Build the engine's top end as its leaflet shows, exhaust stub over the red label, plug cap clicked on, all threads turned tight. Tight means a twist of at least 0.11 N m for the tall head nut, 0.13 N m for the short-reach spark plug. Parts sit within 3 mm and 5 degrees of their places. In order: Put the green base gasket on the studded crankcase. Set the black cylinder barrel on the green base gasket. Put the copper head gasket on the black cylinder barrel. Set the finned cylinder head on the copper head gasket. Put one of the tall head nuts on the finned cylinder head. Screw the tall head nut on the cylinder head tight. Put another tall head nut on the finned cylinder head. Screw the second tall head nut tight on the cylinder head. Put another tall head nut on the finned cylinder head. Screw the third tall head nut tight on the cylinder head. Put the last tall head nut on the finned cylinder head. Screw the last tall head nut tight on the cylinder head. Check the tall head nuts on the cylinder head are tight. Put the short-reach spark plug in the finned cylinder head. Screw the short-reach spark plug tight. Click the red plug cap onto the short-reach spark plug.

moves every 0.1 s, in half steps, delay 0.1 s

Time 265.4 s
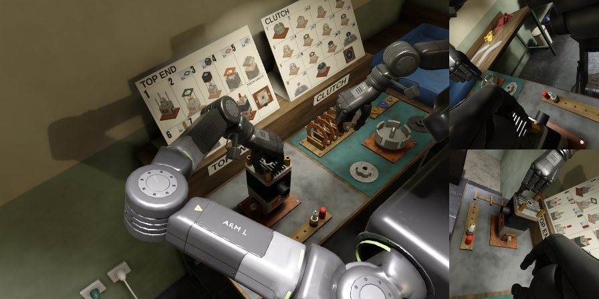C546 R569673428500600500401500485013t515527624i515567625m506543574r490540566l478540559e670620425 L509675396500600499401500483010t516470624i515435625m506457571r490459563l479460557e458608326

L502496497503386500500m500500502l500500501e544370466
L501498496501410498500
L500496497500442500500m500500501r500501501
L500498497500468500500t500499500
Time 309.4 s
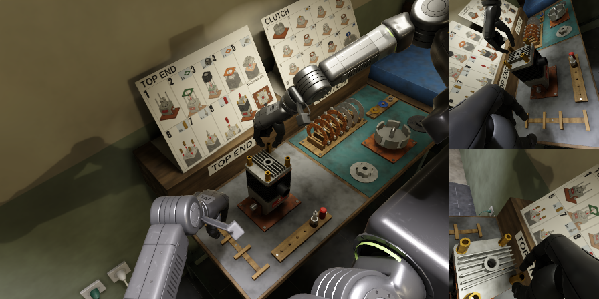C546 R511676421500600500401500515008t515530624i515563625m506543574r490540566l478540559e608603439 L477673355500600500462500407013t515473624i515434625m506457574r490459566l478461560e457619256

Rt500504500i501495500
Rt500504500i500495500
Rt499500500i500498500
Rt501513496i502486495m500500499r500500499l501500499
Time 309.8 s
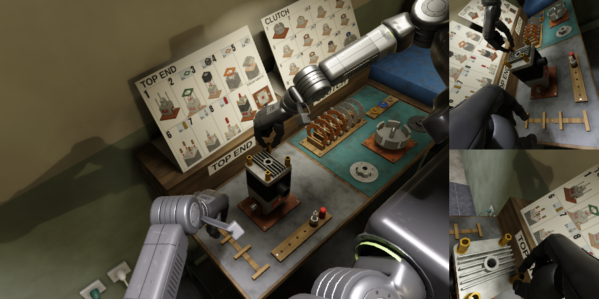C546 R511675421500600500401500515003t515533625i516559626m506543574r490540566l478540559e608603439 L477673355500600500462500407013t515473624i515434625m506457574r490459566l478461560e457619256

Rt503527489i505474487m500500497r500500497l501500498
R503500500500502500500t505536482i507466480l501500497
R503498500500510500500m500500497r500500497
R504498501500520500500t505536482i507467481m500500497r500500497l501500498
R503498502500532500500m500500497r500500497l500500498
R503498502500542500500m500500497r500500497l500500498
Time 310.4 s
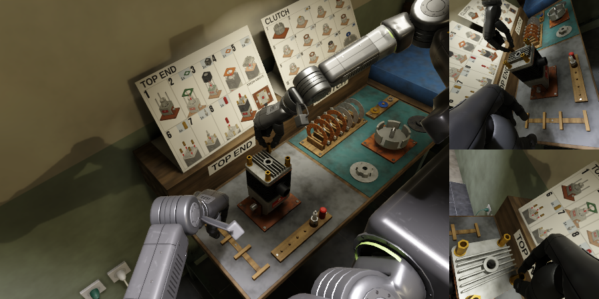C546 R511676421500600500402500521000t515535624i516556625m506544570r490540562l479540556e607602439 L477673355500600500462500407013t515473624i515434625m506457574r490459566l478461560e457620256

R505498504502550501500
R505498504502552501500m500500497r500501497l500501498
R505498507500552500500e467490490
R507498508500550500500t510536482m500500497l500501498e464488487
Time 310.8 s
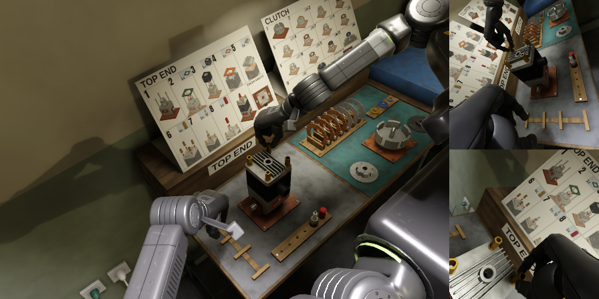C546 R511676420500600500412500548000t511535624i517556625m506544567r490540559l479540554e603602438 L477673354500600500463500407013t515473624i515434625m506457574r490459566l478461560e457619256

R508498509501544498500m500500497r499501499e467486487
R509498507501538498500
R509498507501530498500t513536481m500501498r500501499l500501499
R509498507500522500500
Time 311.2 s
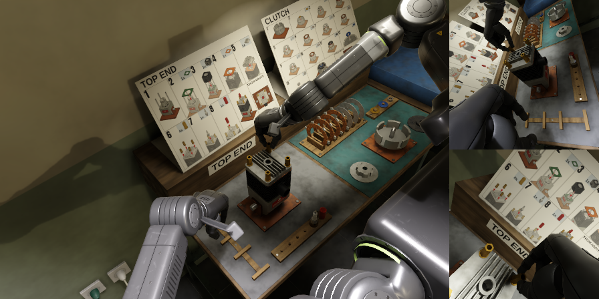C546 R511676420500600499429500571000t509536623i517555625m506544564r490541557l478541552e597600436 L477673354500600500463500407013t515473624i515434625m506457574r490459566l478461560e457619257

R509498507501514498500
Rt515536482r499501499
hold
hold
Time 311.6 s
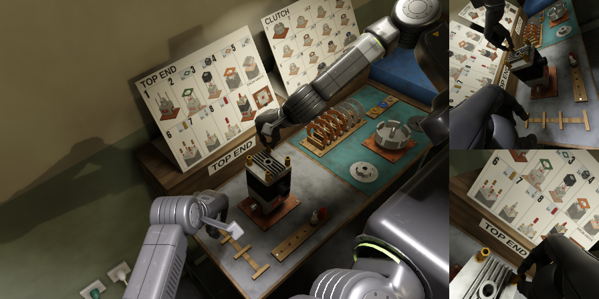C546 R511676421500600500437500578000t509536623i517555625m506545563r490542556l478542551e595600435 L477673354500600500462500407013t515473624i515434625m506457574r490459566l478461560e457619257

R508498503500498500500t508520493i502483492
R504498501500494500500t499500500i500499500r501500500
R504498501501480498500t500499500i500501500
R504498501501462498500t500499500i500501500
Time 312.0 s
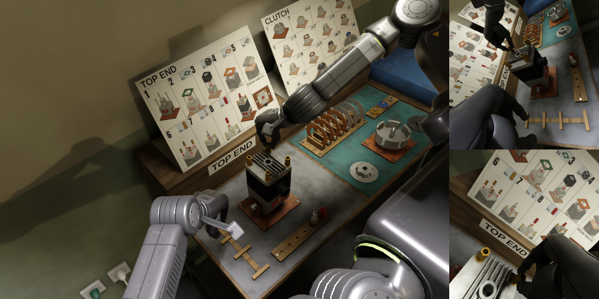C546 R511676421499600500436500577001t509535624i517556625m506545563r490543556l478542551e595600435 L477673355500600500462500407013t515473624i515434625m506457574r490459566l478461560e457619257

R506500502498436499500t501499499i500502499e547506514
R506500499498414499500t500498499i500502499e557502514
R504498501500404500500t502495500i499506500m500499504r500499504l500499503e555496510
R504498501500410500500t504496501i498507501
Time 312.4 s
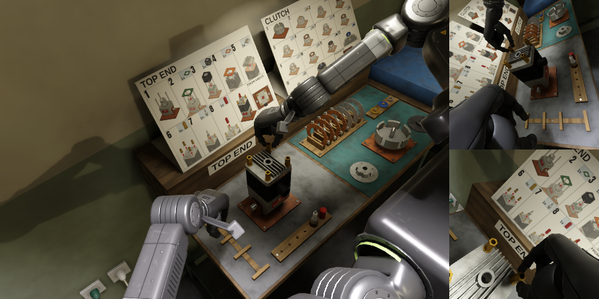C546 R512676421501600499413501550005t509533623i517559625m506545563r491542556l478542551e603600437 L477673355500600500462500407013t515473624i515434625m506457574r490459566l478461560e457619257

R504498501499420502500t504498501m500499508r500498507l501498506
R503498500499428502500t503500501i498501500m500500504l500499503
R502496501499446504500i499499500r499500504l500500503
R503496502500470503500t502500500m500500502r499500502l500500502
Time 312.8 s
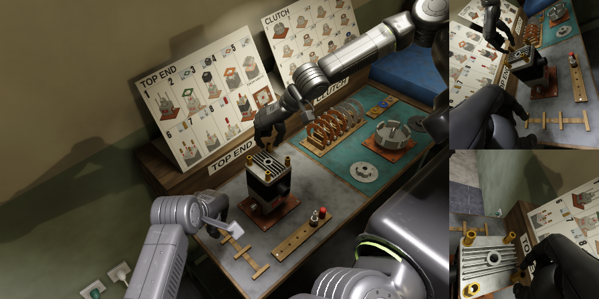C546 R512676421501600500400501498011t513529624i515566626m506543570r491540563l478540556e609603439 L477673355500600500462500407013t515473624i515434625m506457574r490459566l478461560e457620256

R504498501r500500502
Rm500500502
Rm500500502r500500501l501500501
Rm500500502
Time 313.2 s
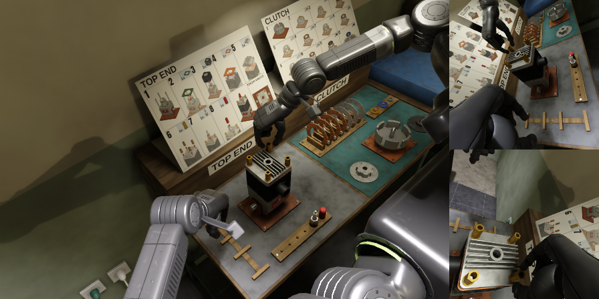C546 R512676421500600500401500485010t515529624i515565626m506543572r490540566l478540558e610606440 L477673355500600500462500407013t515473624i515434625m506457574r490459566l478461560e457619256

Rm500500502l500499501
R503498500500508500500m500500502l500499501
R503498500500518500500
R501498498500536500500e491480493
R502498497500554500500e491490495
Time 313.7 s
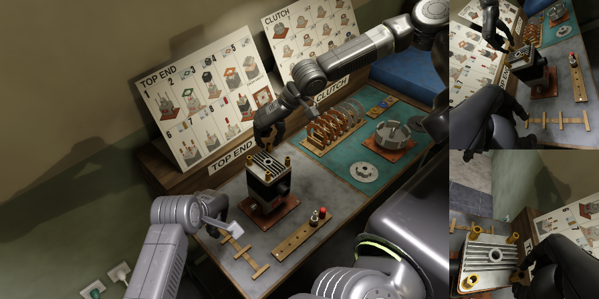C546 R512676421500600500400500492010t515529624i515565626m506543574r490540566l479539560e609605440 L477673355500600500462500407013t515473624i515434625m506457574r490459566l478461560e457619256

R501498498500562500500
R501496498500554500500
R500496500500536500500
R501496498502518501500
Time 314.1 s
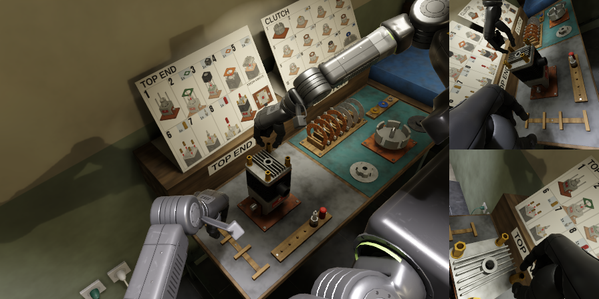C546 R512676421501600500404501527010t515529624i515565626m506543574r490540566l479539560e607603439 L477673355500600500462500407013t515473624i515434625m506457574r490459566l478461560e457620256

R503498500
hold
hold
hold
hold
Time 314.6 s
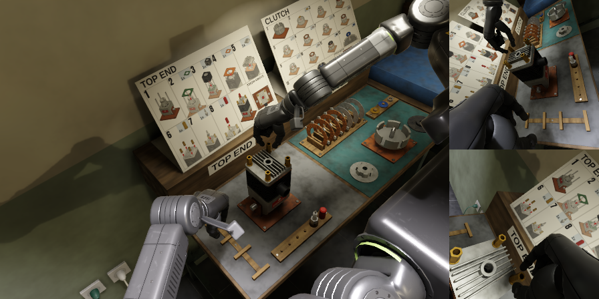C546 R511676421500600501405500532010t515529624i515565626m506543574r490540566l479539560e606603439 L477673355500600500462500407013t515473624i515434625m506457574r490459566l478461560e457620256

R503500500
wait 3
Rt500502500i500497500
Rt500505500i501494500
Ri501494500
Rt500504500i501494500
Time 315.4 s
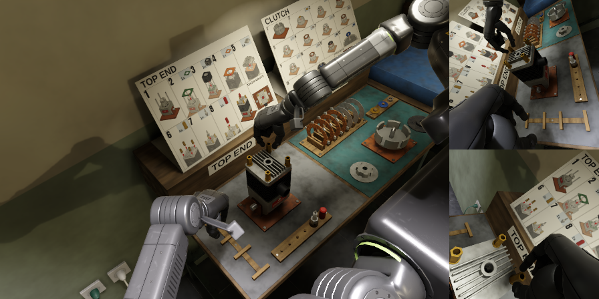C546 R511676421500600500405500532007t515531624i515562626m506543574r490540566l479539560e606603439 L477673355500600500462500407013t515473624i515434625m506457574r490459566l478461560e457620256

Rt500499500i501494500
Rt500504499i500494498
Rt502519493i503481492m500500498r500500498l500501498
Rt504532486i506470484m500500497r500500497l501500497
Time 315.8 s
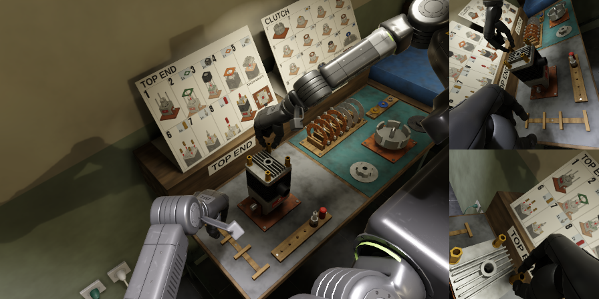C546 R511676421500600501405500532002t515533624i516557626m506543574r490540566l479539560e606603439 L477673355500600500462500407013t515473624i515434625m506457574r490459566l478461560e457620256

Rt504536482i507466480m500500497l501500497
R504498501499508502500t504536482m500500497r500500497l501501497
R504498501499518502500i507466480m500500497r500500497l501500498
R506498502500528500500m500500497l500500498
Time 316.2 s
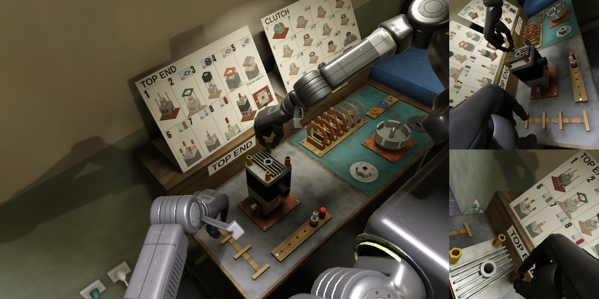C546 R511676421500600500406500534000t515535624i516556625m506543570r490540562l479540556e606603439 L477673355500600500462500407013t515473624i515434625m506457574r490459566l478461560e457620256

R505498504500534500500t505535482m500500497r500500497l500500498
R506498505500534500500
R506498505500532500500m500500497r500501497l500501498
R508498506500528500500
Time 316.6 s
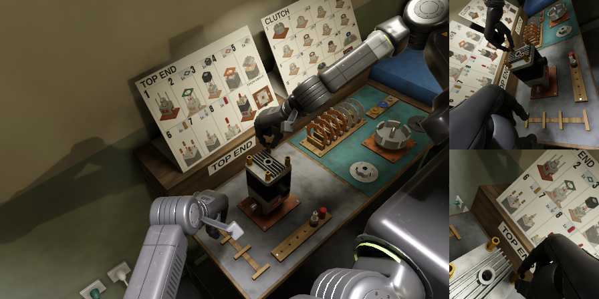C546 R511676421499600500415500553000t513535624i517556625m506544567r490540559l479540553e603603438 L477673354500600500463500407013t515473624i515434625m506457574r490459566l478461560e457620256

R508498506501524498500t508535483m500500497l500501498
Rm500501498r500501499
hold
R508498506500502500500
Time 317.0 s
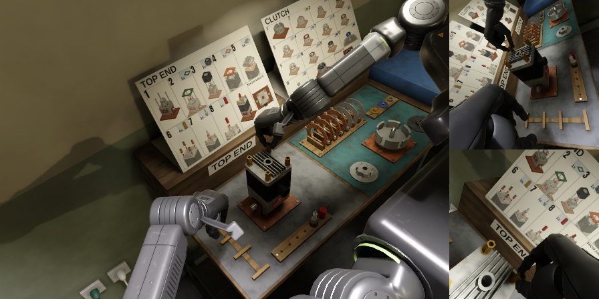C546 R511676421500600500422500563000t512535624i517556625m506544564r490541557l478541551e600603437 L477673354500600500463500407013t515473624i515434625m506457574r490459566l478461560e457619257

Rt510535482m500501499r499501499l500501500
hold
R506498505t506521492i503480491r500501500
R504498501t500502499i500498499m500499501r501499500l500499500e494488495
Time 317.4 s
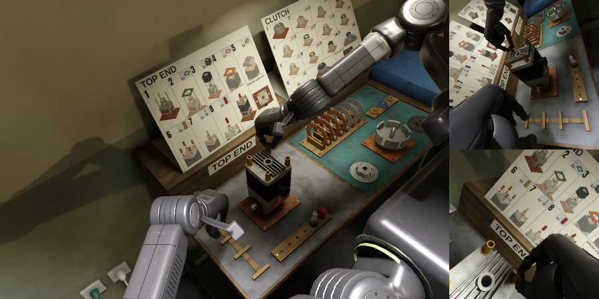C546 R511676421499600500422500563000t512535624i517556625m506545563r490542556l478542551e601603437 L477673354500600500462500407013t515473624i515434625m506457574r490459566l478461560e457619257

R503498500t500499500i501501500e491490495
Rt500499500i501501500
R503492500t500499500i500501500
R503480500t500498500i500502500
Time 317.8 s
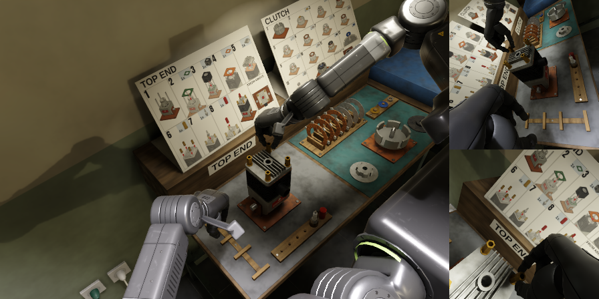C546 R512676421500600500423500563004t512533624i517559626m506544564r491541556l478541551e600602437 L477673355500600500462500407013t515473624i515434625m506457574r490459566l478461560e457619257

R508462493500490500500t501493500i499507499m500500502r500499502l501499502
R519444479500468500500t502494500i499508499r499499506l501499505
R536442460500440500500i499505500m500499507r499500505l501499505
R558458436498410499500t502499500m500500505r500500503
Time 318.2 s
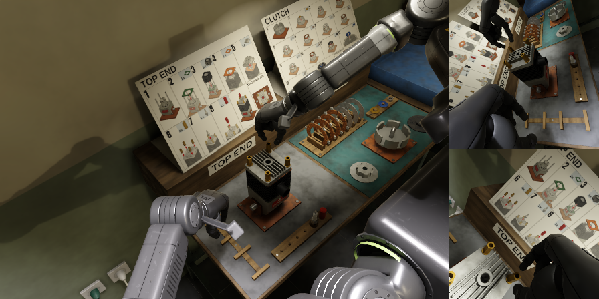C546 R513669419500600500416500554013t513527624i516566625m507544566r490540560l479540554e603599437 L477673355500600500462500407013t515473624i515434625m506457574r490459566l478461560e457619257

R564494431498404499500i499500500m500500504r500500502l500500502e578512510
R549536444499420502500t501500501m500500502r500500502l500500502
R527558468499448502500m500500502r500500502
R511556486m500500502r500500502l500500502
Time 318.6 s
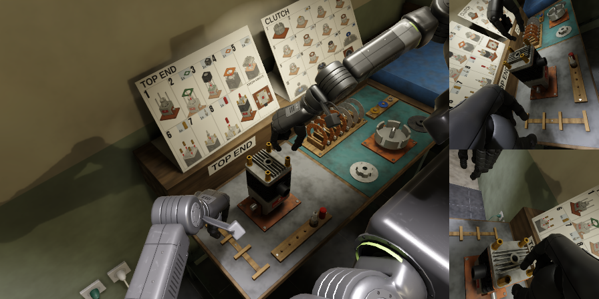C546 R523669408500600500400500502013t514527624i515567625m507543571r490540563l478540558e617600439 L478673354500600500462500407013t515473624i515434625m506457574r490459566l478461560e457620257

R504536495498492499500m500500502r500500502
R501516498m500500502r500500502
R503504500500500500500
hold
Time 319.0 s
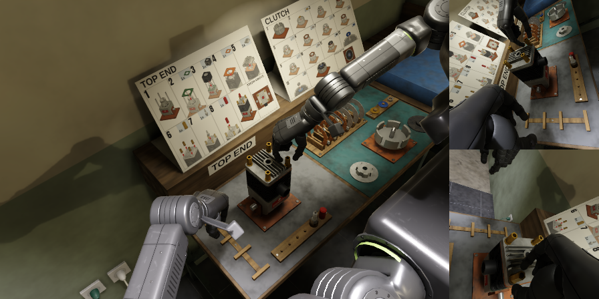C546 R523676407500600500400500495013t515527625i515567625m507543574r490540566l478540559e616606440 L477673355500600500462500407013t515473624i515434625m506457574r490459566l478461560e457620256

hold
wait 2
R502498501
R500498503
hold
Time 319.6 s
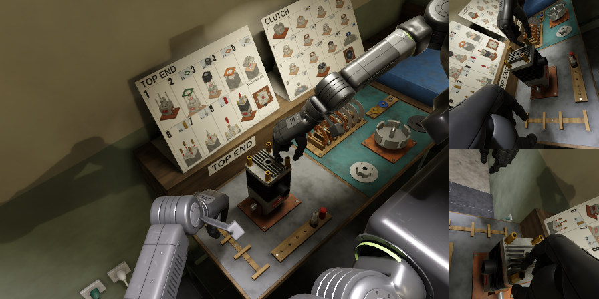C546 R523676407500600500400500495013t515527625i515567625m507543574r490540566l478540559e616606440 L477673355500600500462500407013t515473624i515434625m506457574r490459566l478461560e457620256

hold
hold
Rt500506500i500496501
hold
Rt500506500i500495500
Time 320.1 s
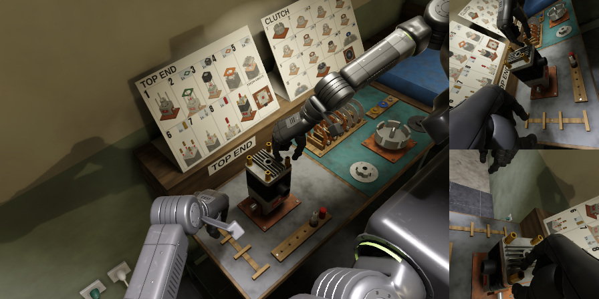C546 R523676407500600500400500495010t515530625i515565626m507543574r490540566l478540559e616606440 L477673355500600500462500407013t515473624i515434625m506457574r490459566l478461560e457620256

Rt500506500i501492500
Rt500505500
Rt500501500i501493500
Rt501507497i501492497
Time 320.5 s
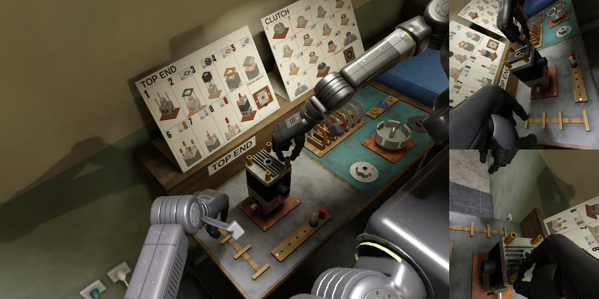C546 R523676407500600500400500495002t515534625i516559627m507543574r490540566l478540559e616606440 L477673355500600500462500407013t515473624i515434625m506457574r490459566l478461560e457620256

Rt503522491i504478490m500500498r500500497l501500498
Rt505534484i507467482m500500497
Rt505537481i508464479m500500497r500500497l501500497
R504496501500504500500m500500497r500500497
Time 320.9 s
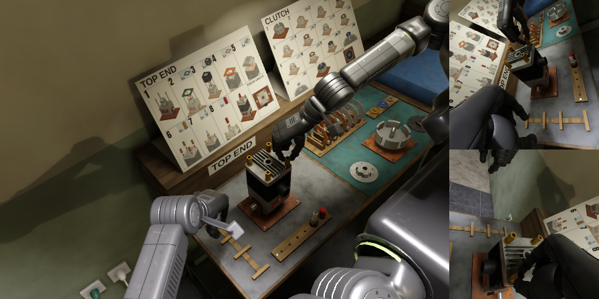C546 R523676407500600500400500495000t515536624i516557626m507544572r490540564l479540557e616606440 L477673355500600500462500407013t515473624i515434625m506457574r490459566l478461560e457620256

R504496501500512500500m500500497r500500497l500500498
R504496501500526500500m500500497r500500497l500500498
R504496501500546500500m500500497r500500497l500500498
R505496504500560500500
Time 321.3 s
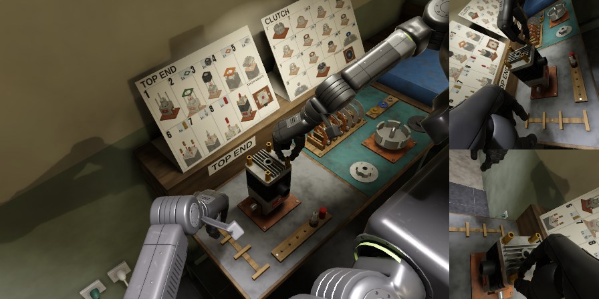C546 R523676407500600500400500506000t514536624i516557626m507544568r490540560l479540555e616606440 L477673354500600500462500407013t515473624i515434625m506457574r490459566l478461560e457620256

R506496505502568501500m500500497r500501497l500501498e465488496
R506496505502562501500
R506496505502548501500m500500497l500501498
R508496506500536500500
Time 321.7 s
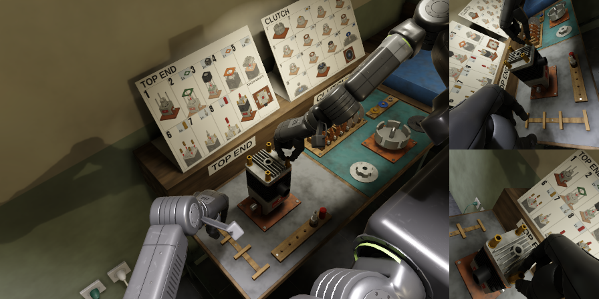C546 R523676407500600500410500544000t512537624i516557626m507544565r490541557l479541552e610605440 L477673354500600500463500407013t515473624i515434625m506457574r490459566l478461560e457619256

R508496506501528498500t510536481m500501498r499501499l500501499
R508496503501518498500
R505498491498508499500t508521488r499502499
Ri506471482
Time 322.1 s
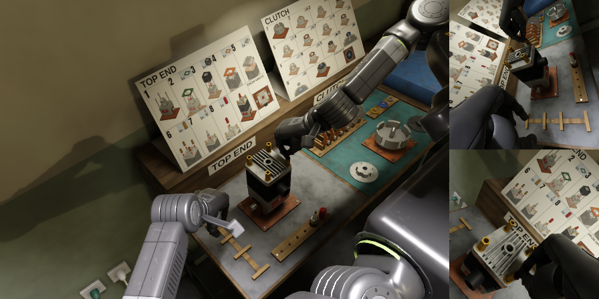C546 R524676409500600500419500559000t510551618i517550623m507545563r490542556l478542551e606604439 L477673355500600500462500407013t515473624i515434625m506457574r490459566l478461560e457619257

Rt506491506i499507502m499499511r500498510l501497509
Rt506492506
Rt506493503i499501500l501498507
R502490491t504493502i499500500r500500502
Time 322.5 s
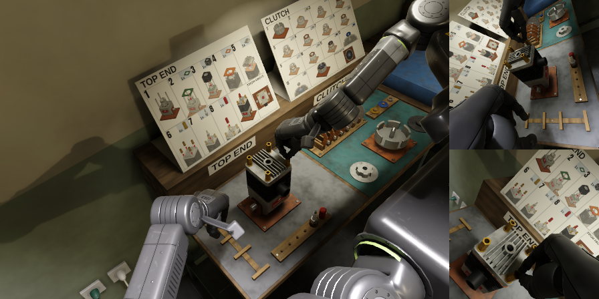C546 R524675408500600500420500560000t511546623i516556625m506544573r490540565l479539559e606604439 L477673355500600500462500407013t515473624i515434625m506457574r490459566l478461560e457620256

R496480489t504487501i499505500m500500501
R497470488t504484502i499509500
R497470490t504487501i499510500
R502478497500498500500i499506500
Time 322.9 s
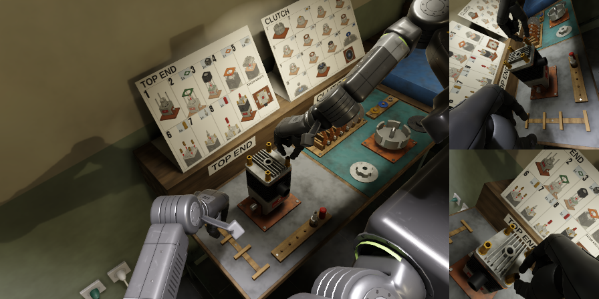C546 R523672407500600500419500559006t515532624i515562625m506544574r490540566l479539560e605603438 L477673355500600500462500407013t515473624i515434625m506457574r490459566l478461560e457620256

R503490500500494500500
R504496501500480500500e517496501
R503500502500464500500
R503500502500442500500e545500505
